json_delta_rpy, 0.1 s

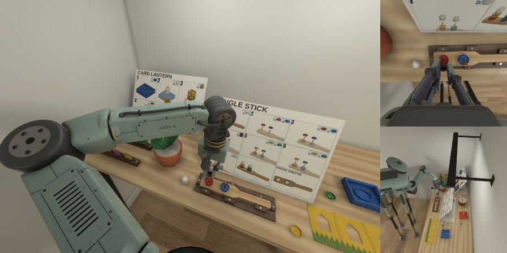R 558 -70 91, 0 0 -100, -40 -92 0, 14. Base. Camera 242 0 545, 78 0 -62, 0 -100 0

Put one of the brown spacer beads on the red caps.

{"arm": {"position": {"x": 0.0, "y": -0.1, "z": -2.0}, "grip": 0.03}}
